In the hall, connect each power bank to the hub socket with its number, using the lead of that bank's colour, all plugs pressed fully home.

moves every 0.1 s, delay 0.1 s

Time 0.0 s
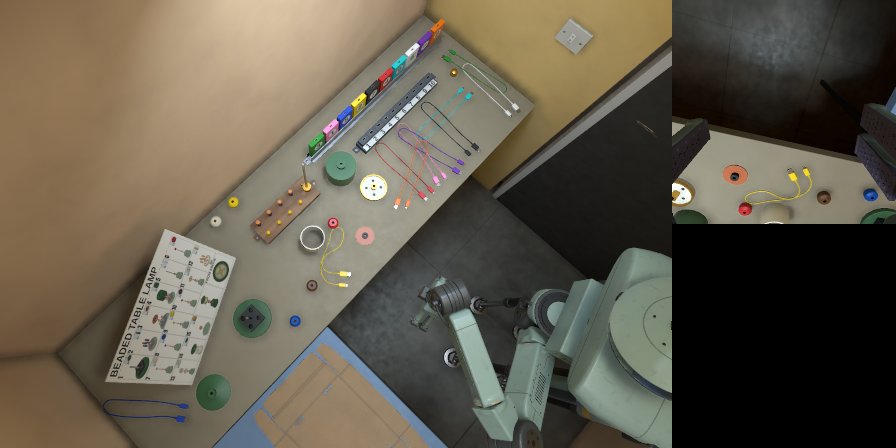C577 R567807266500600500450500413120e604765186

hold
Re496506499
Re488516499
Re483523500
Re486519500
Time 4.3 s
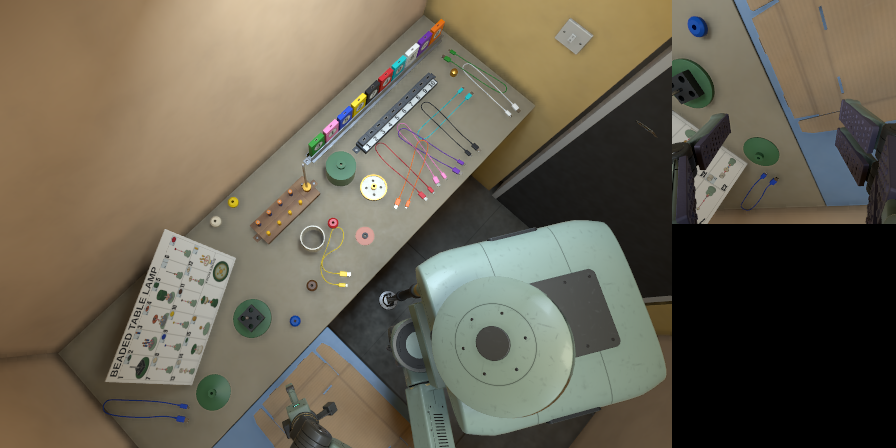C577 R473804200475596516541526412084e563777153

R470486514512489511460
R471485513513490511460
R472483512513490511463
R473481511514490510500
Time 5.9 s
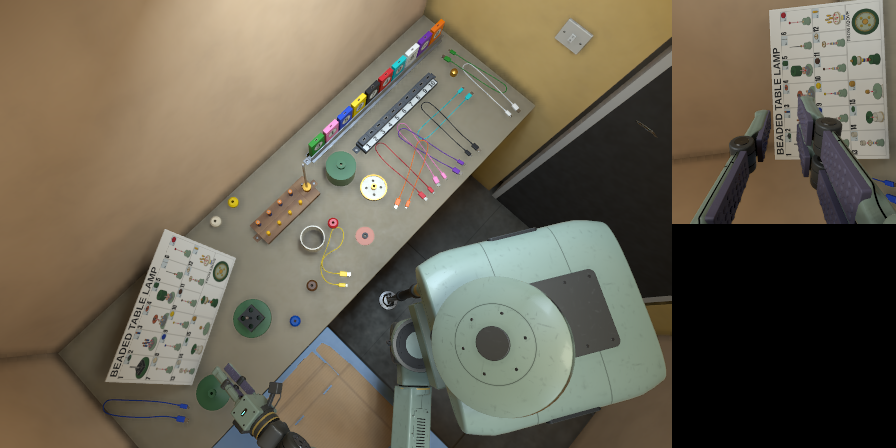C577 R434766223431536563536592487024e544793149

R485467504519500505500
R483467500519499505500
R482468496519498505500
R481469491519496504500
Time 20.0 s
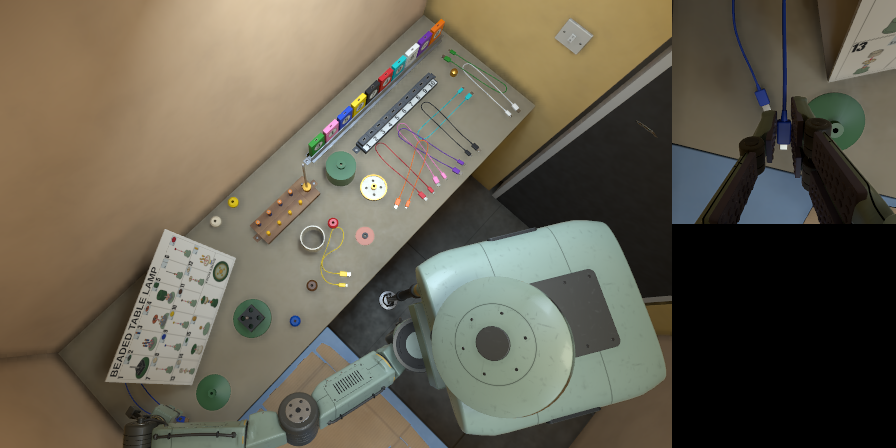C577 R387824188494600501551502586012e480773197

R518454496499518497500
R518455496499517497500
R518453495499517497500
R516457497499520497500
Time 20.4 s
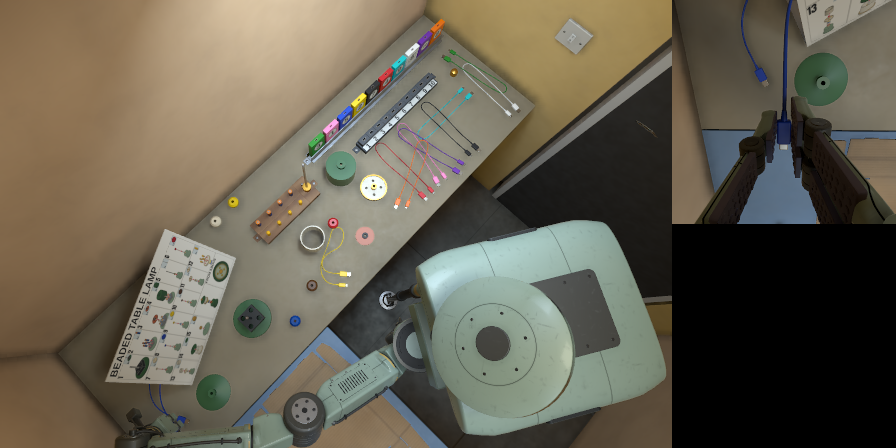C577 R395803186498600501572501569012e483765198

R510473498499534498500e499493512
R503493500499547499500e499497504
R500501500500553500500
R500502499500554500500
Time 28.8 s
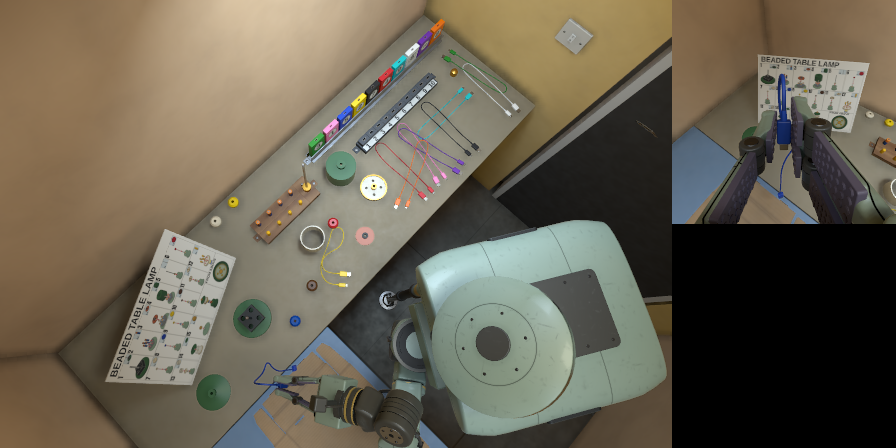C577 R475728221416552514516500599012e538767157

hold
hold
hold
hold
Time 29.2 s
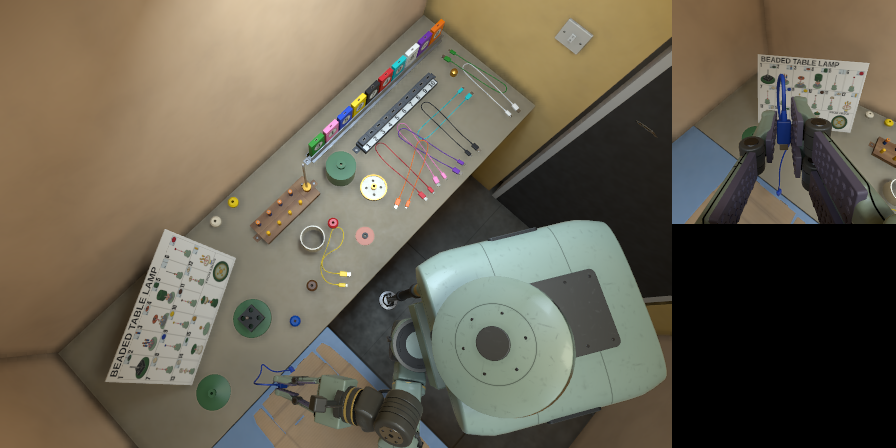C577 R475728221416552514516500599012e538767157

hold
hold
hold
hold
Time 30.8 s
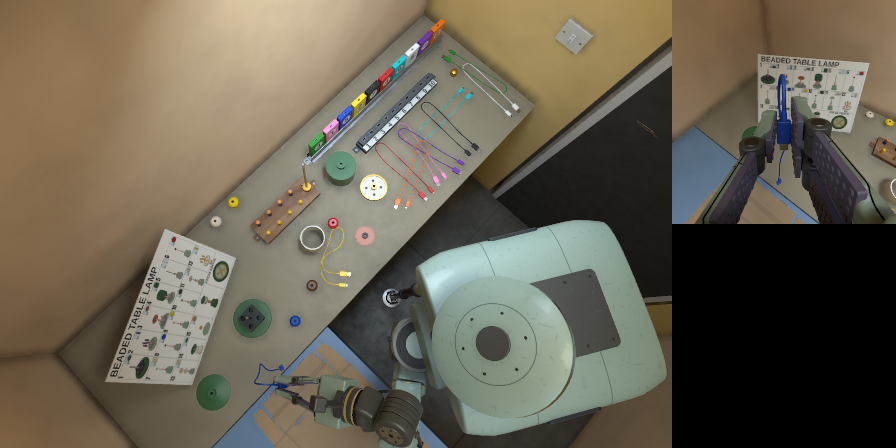C577 R475728221416552514516500599012e538767157

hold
B498499497
B494497490
B488495479
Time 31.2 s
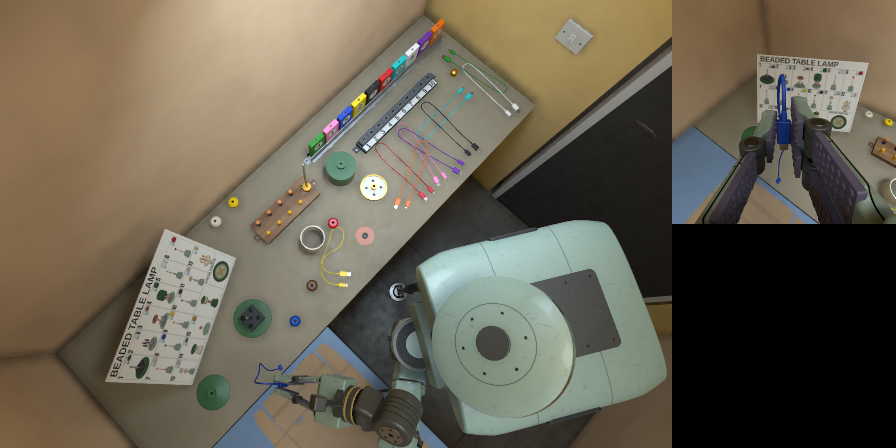C577 R476728222416552515517500599012e538767158

B481492468
B475489457
B470486448
B465485441
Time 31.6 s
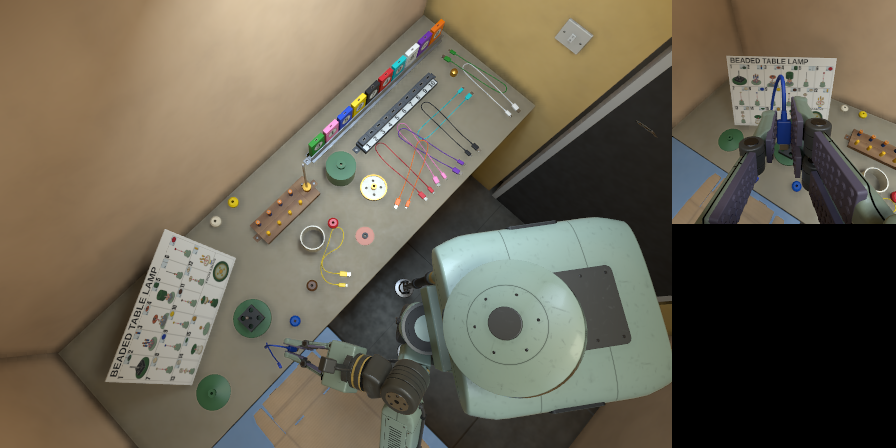C577 R482728247419552525530500596012e535767175

B461484434
B459483430
B458483427
B457483426
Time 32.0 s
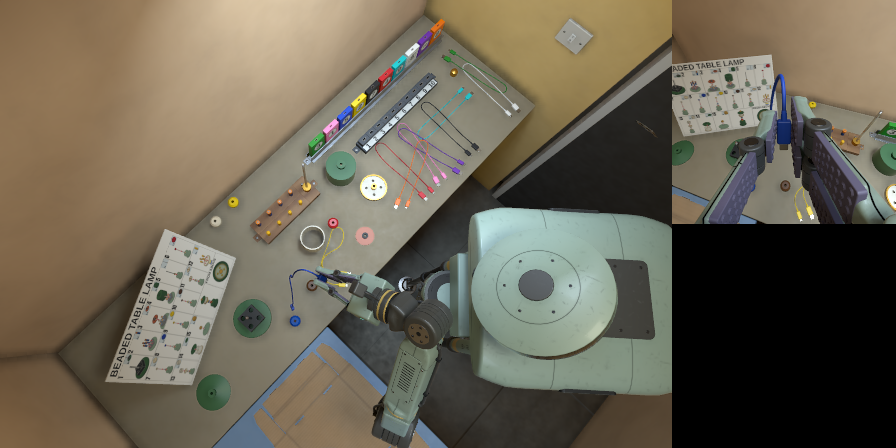C577 R500728285426552542549500587012e537767203

B457483427
B459483429
B461484433
B464485438
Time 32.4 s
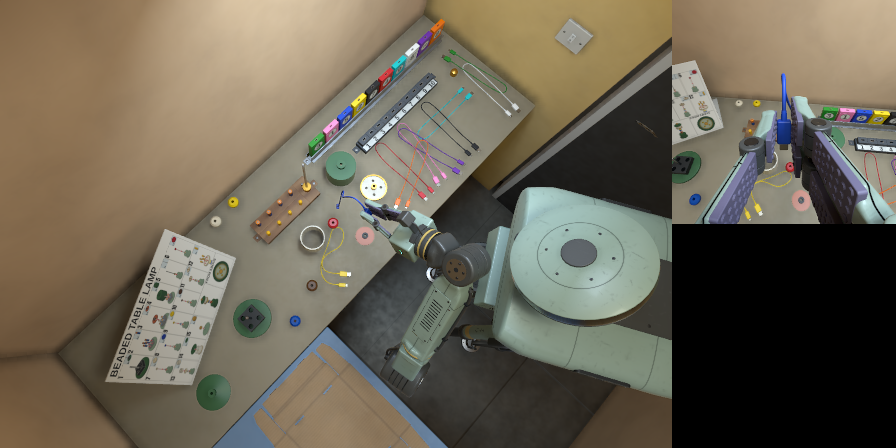C577 R523728315435552556565500576012e542767225

B467486443
B473488453
B479490463
B484493472
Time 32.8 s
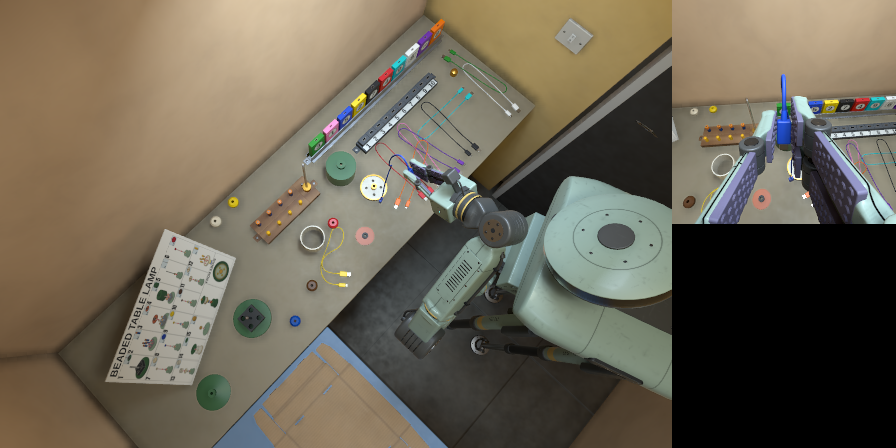C577 R547728336445552565576500564012e552767246

B490496484
B496498494
hold
hold
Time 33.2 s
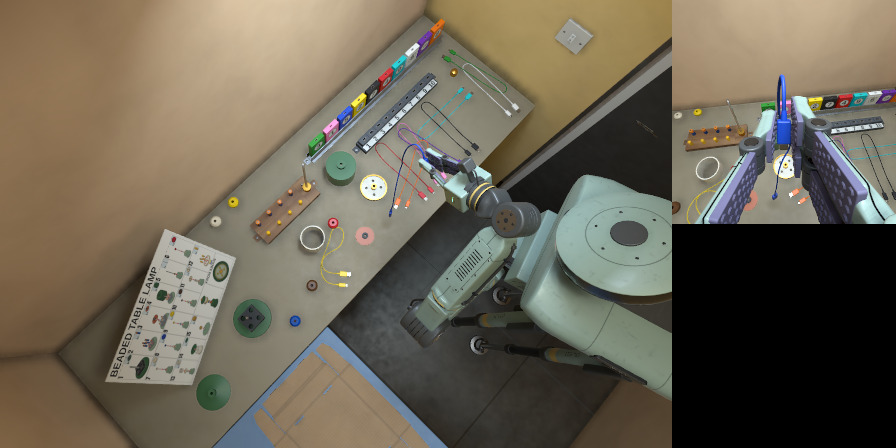C577 R553728341448552568579500561012e555767252

hold
hold
hold
hold
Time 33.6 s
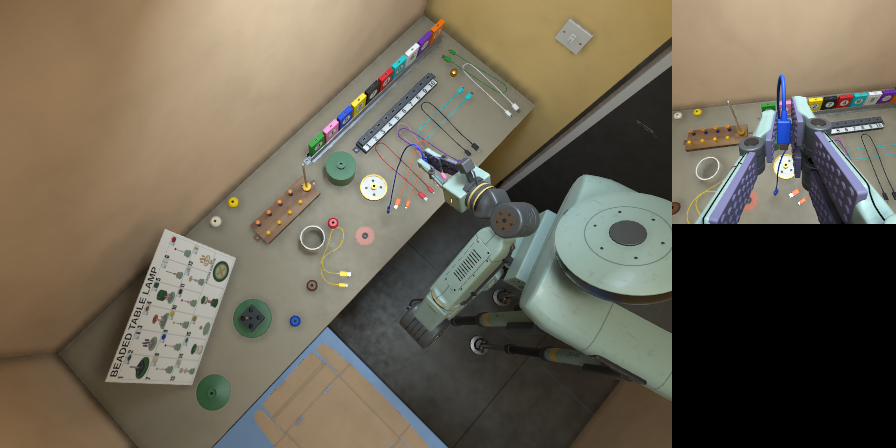C577 R553728341448552568579500561012e555767252

hold
hold
hold
hold
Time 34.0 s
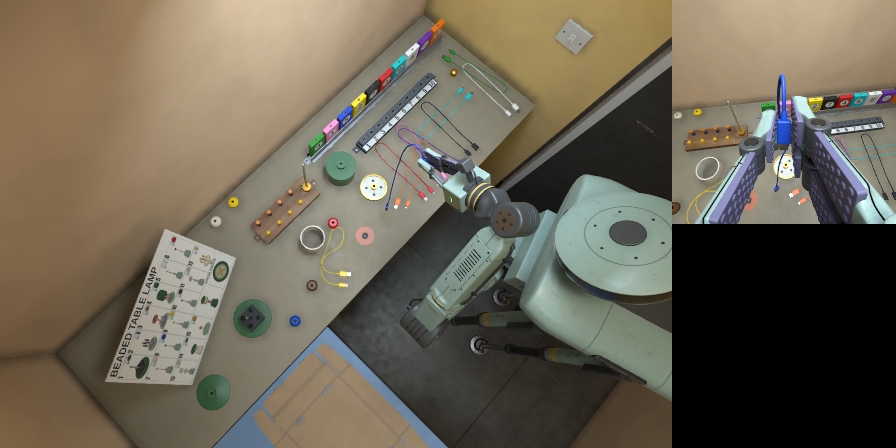C577 R553728341448552568579500561012e555767252

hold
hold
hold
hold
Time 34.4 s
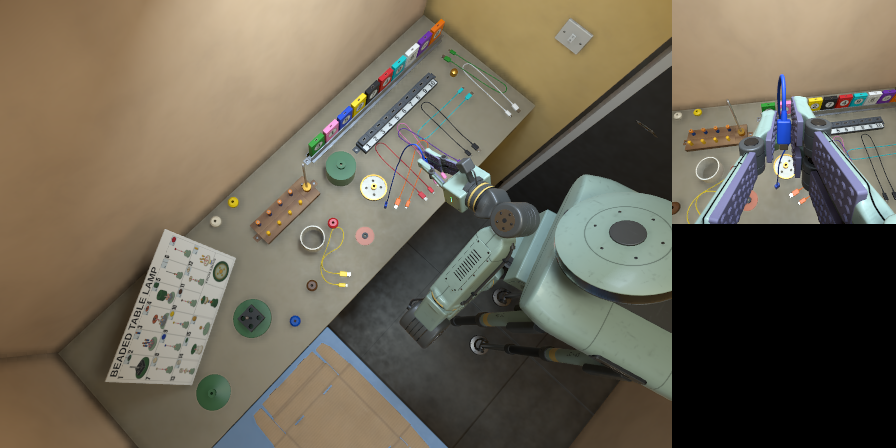C577 R553728341448552568579500561012e555767252

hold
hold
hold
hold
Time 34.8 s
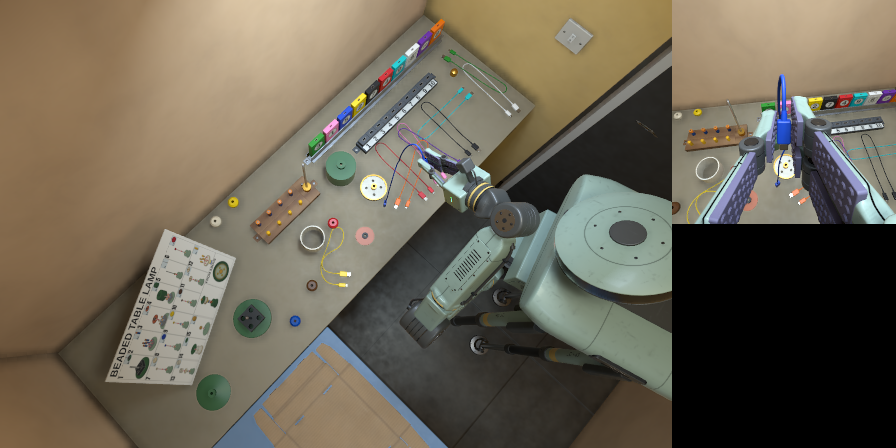C577 R553728341448552568579500561012e555767252

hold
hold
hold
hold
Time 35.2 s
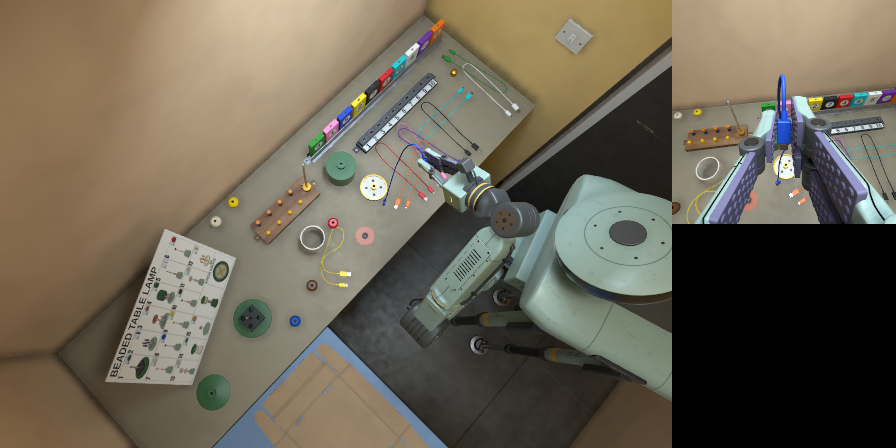C577 R553728341448552568579500561012e555767252

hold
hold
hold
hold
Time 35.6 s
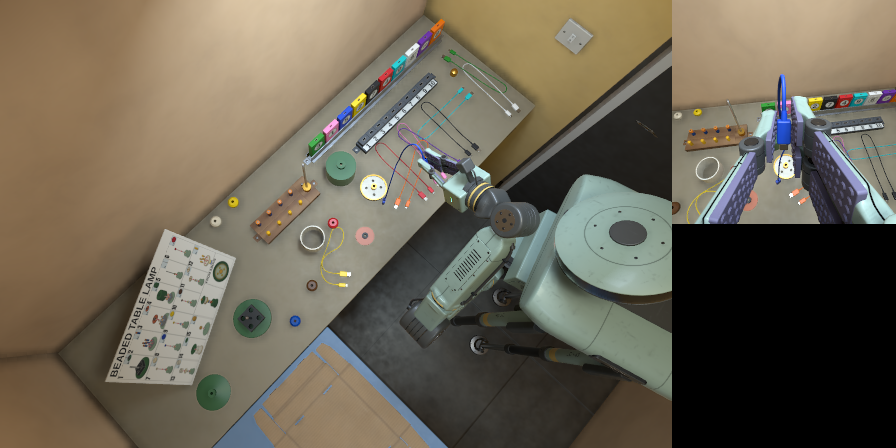C577 R553728341448552568579500561012e555767252

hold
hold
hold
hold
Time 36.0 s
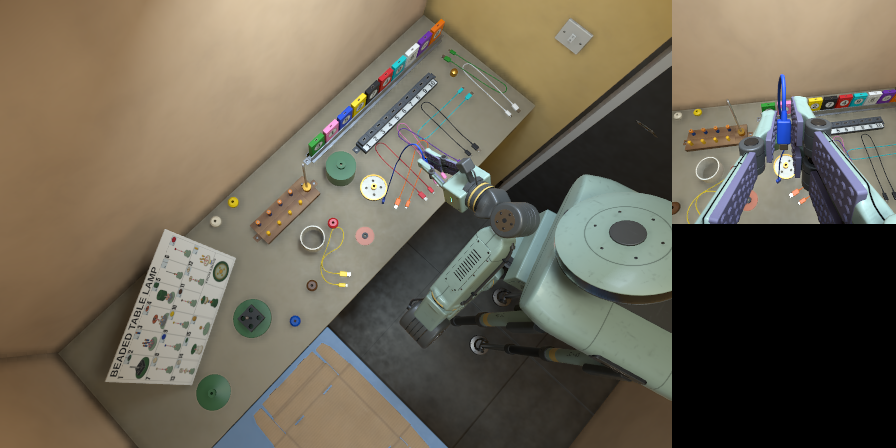C577 R553728341448552568579500561012e555767252

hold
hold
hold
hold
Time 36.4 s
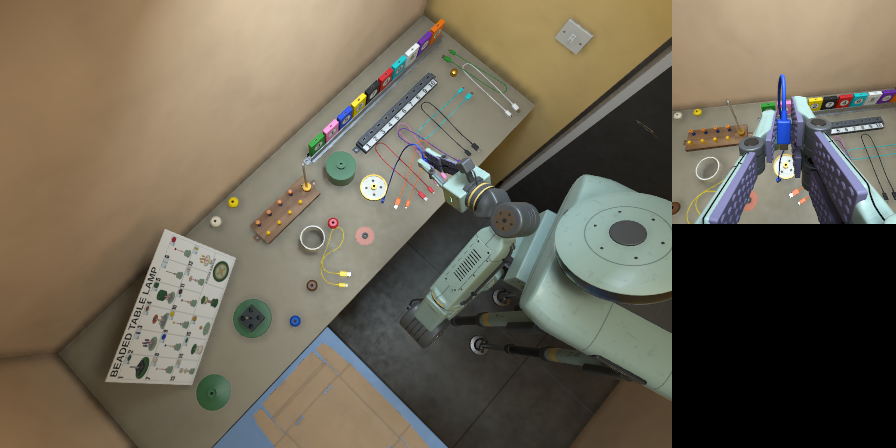C577 R553728341448552568579500561012e555767252

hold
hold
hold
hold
R502511494500499500500e510506483
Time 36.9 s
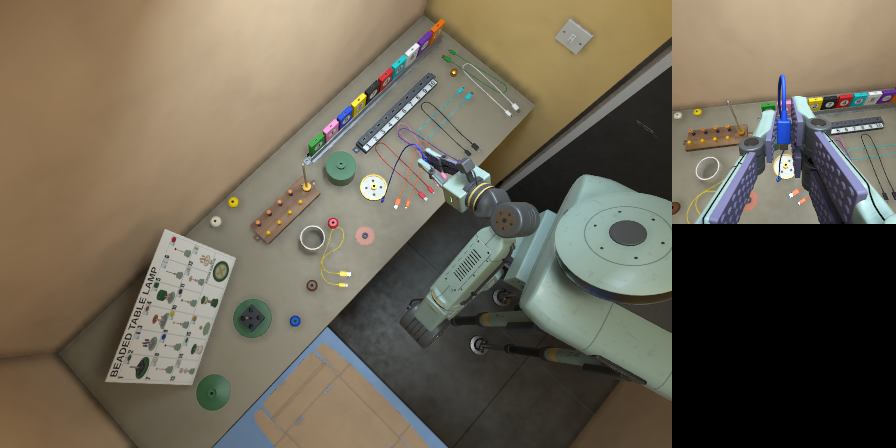C577 R553728341448552568579500561012e555767252

R504523487501497501500e515515472
R506532480501495501500e510526472
R507540477501495500500e510532474
R507543476500495500500e521533466
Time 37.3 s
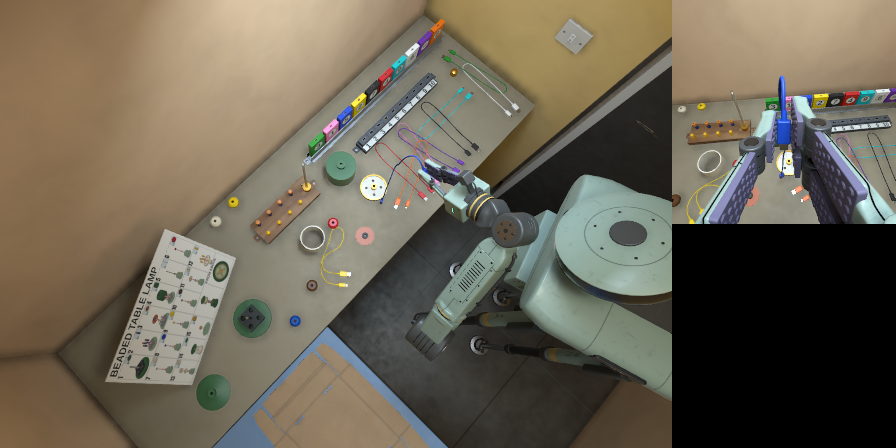C577 R556739335444550566576500565012e561778240

R505541480500495500500e523531469
R496535504500495498500e507516489
R484527531500496496500e491497508
R479523542499496496500
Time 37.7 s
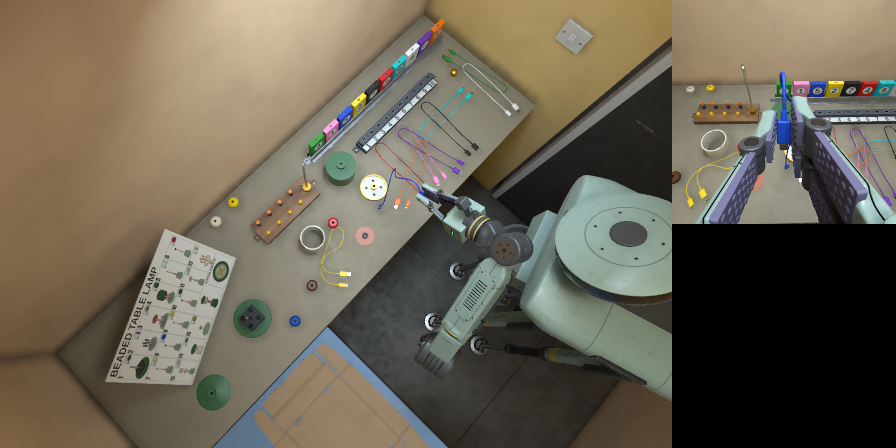C577 R555756332439551562571498571012e565785234

R479522543500496497500
R478522544501497497500
R478522544501497497500e484485524
R479522543501496496500e479489529
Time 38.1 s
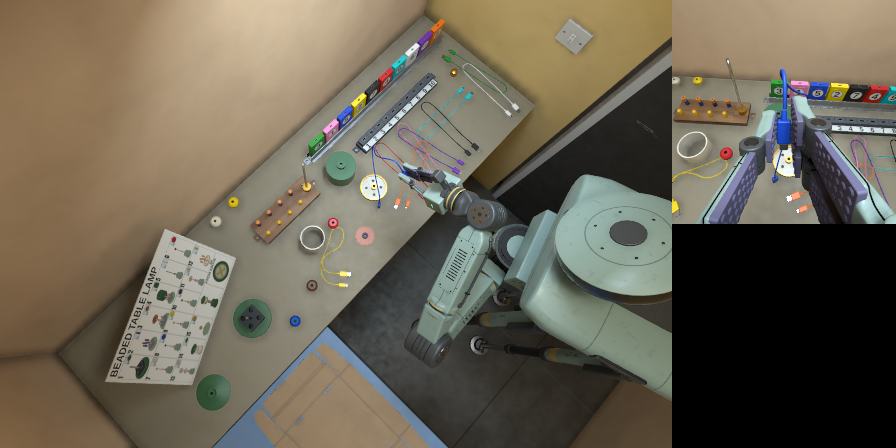C577 R545766351439554558566495575012e557778243

R481522542501497498500e477494533
R486526539503498503500
R492530537506500508500
R497531536508501511500
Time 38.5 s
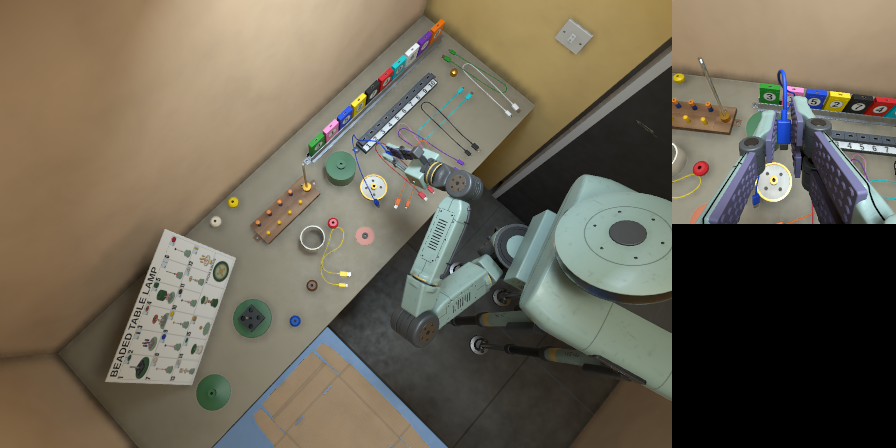C577 R538778369437552557563493577012e549778255

R498531534508501511500
R497532535508502511500
R496531535508502511500
R496531535508501511500
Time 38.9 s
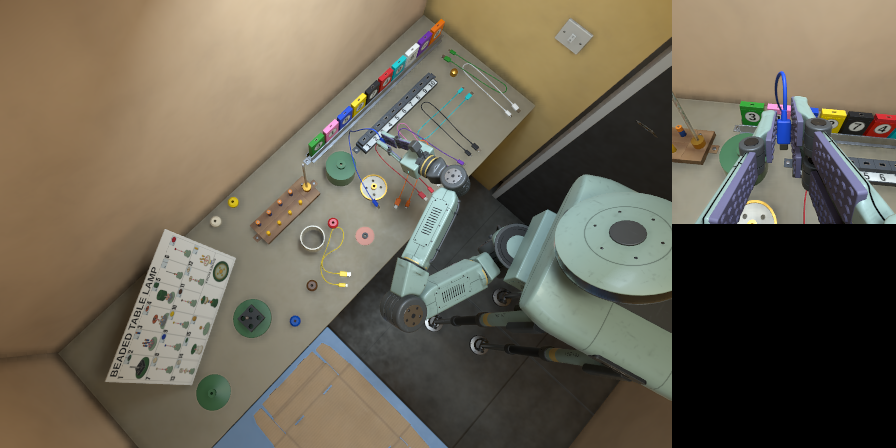C577 R537792384431534564566494575012e542784265

R495530535507501511500
R491530536507501511500
R487527535508501511500
R481524535508501511500
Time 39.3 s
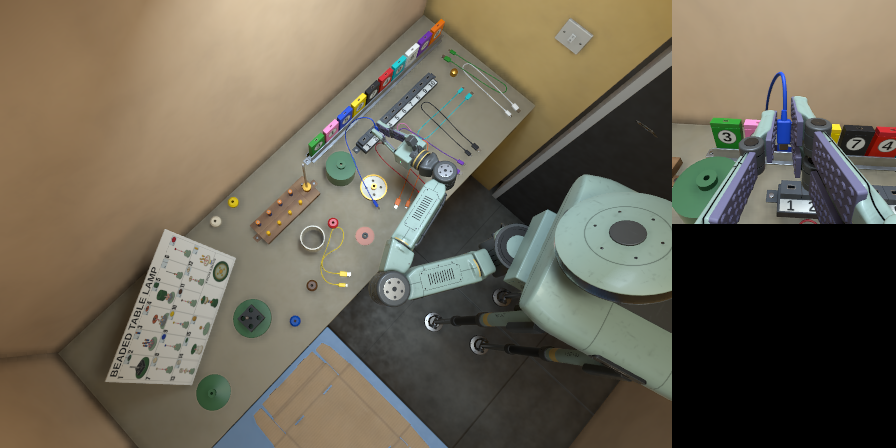C577 R534805399428516567568496574012e535794280

R476522535507501511500
R472518534507502511500
R470515532507502511500
R474514525504501507500
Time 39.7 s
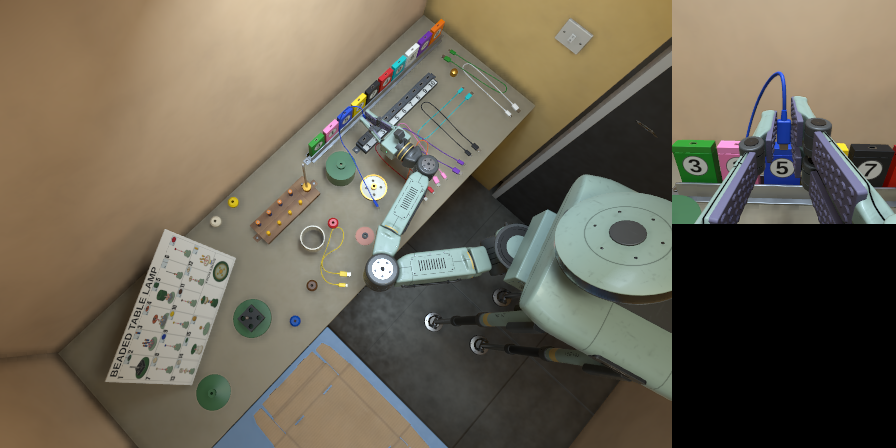C577 R525813412428499569569499572012e533803288

R481513517
R484511514
R486511513
R490511510
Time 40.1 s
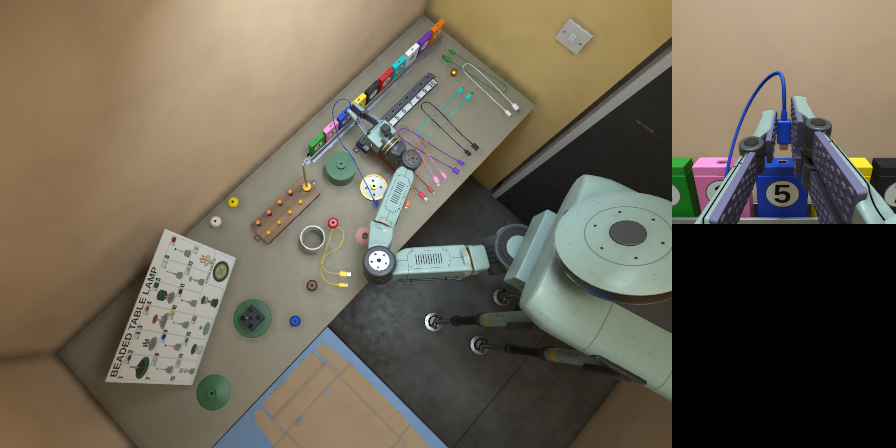C577 R515819422429492570570500571012e533809294

R494509506
R497505503
hold
hold
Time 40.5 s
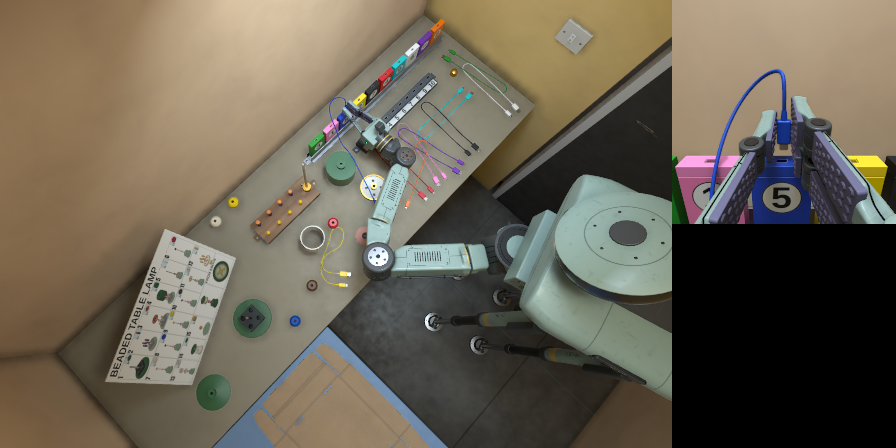C577 R513823424429492570570500572012e533811296

hold
hold
hold
R499500499
hold
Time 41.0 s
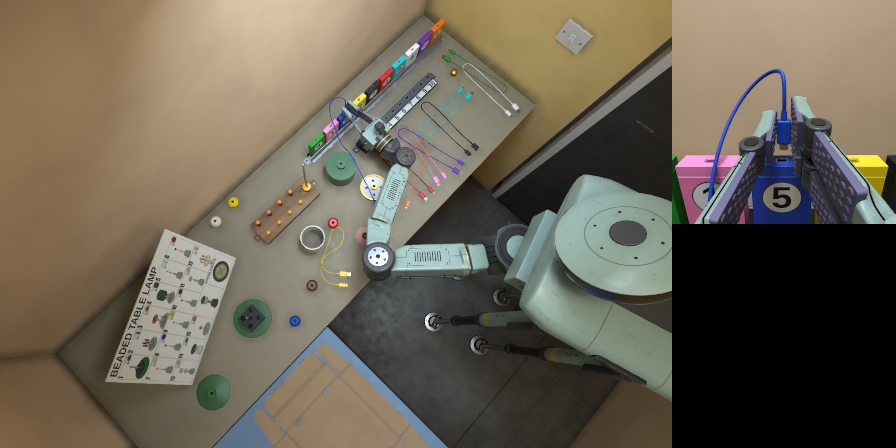C577 R513823424429492570570500572012e533811296

hold
hold
R500504501501500500500
R499507501
R499509501
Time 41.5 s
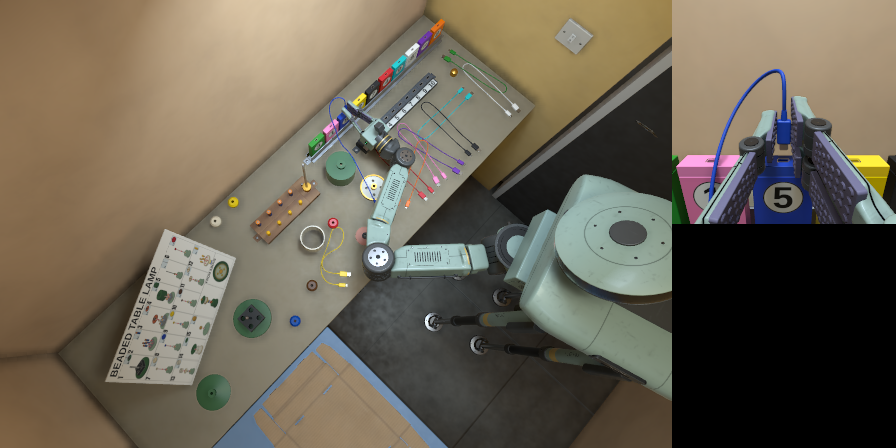C577 R513824424429492570570500572012e533813296

R500507500
R500505500
R498505500
R499507500
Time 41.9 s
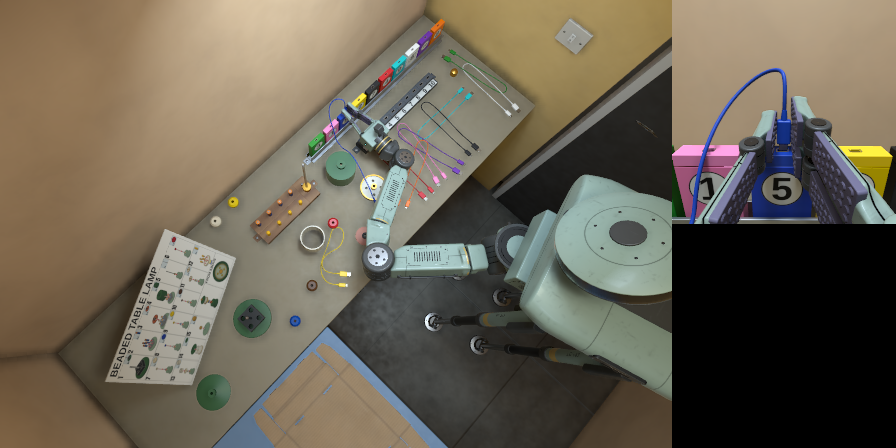C577 R513826424429491570570500571012e533814296

R499509500499499499500
R499512500498499498500
R499515500
R499518500497500497500
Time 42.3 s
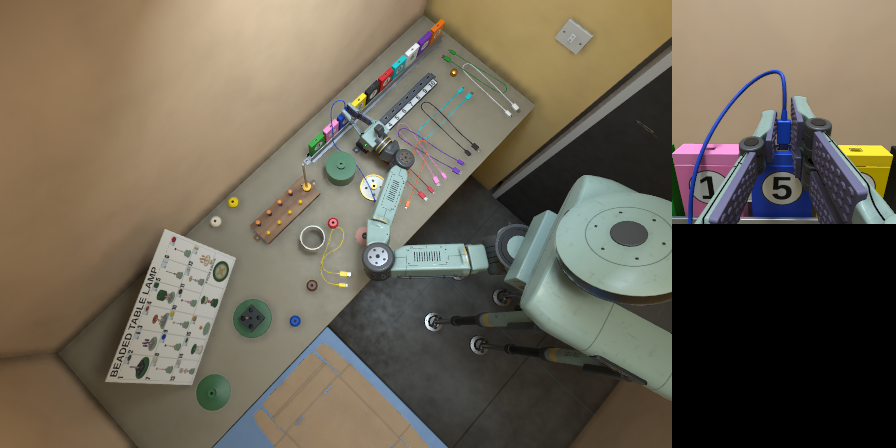C577 R513826424428490569569499572012e533815296

R499520500496500496500
R499521500
hold
hold
